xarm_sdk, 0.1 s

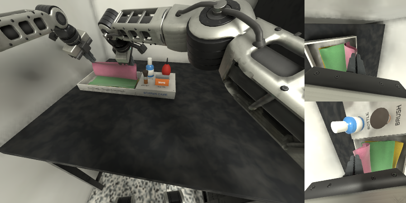R 646 48 915, 60 -14 -78, -76 18 -62, 2. L 697 251 917, 52 -13 -84, 72 -46 52, 2. Base. Head -5 42. Camera 123 -8 1121, 74 -7 -67, -9 -100 0
right.set_servo_cartesian([646.1, 48.1, 914.7, -141.6, 0.0, -103.2])
right.set_gripper_position(18)
left.set_servo_cartesian([697.0, 250.7, 917.1, 148.6, -8.5, 62.8])
left.set_gripper_position(17)
base.move(0.0, 0.0, 0.0)
head.move(-5.1, 42.1)

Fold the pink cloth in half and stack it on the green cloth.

right.set_servo_cartesian([623.6, 53.1, 887.6, -149.3, -0.1, -103.5])
right.set_gripper_position(36)
left.set_servo_cartesian([674.3, 257.4, 889.7, 153.7, -7.5, 62.1])
left.set_gripper_position(34)
